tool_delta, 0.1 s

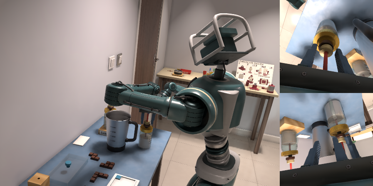R 125 573 1323, -52 63 -57, 73 -2 -69, 32. L 96 586 1225, -2 99 17, -100 -1 -8, 45. Base. Camera 745, 3 33 94, 100 -10 0

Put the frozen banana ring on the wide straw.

R500500500 L499500493 B500500500
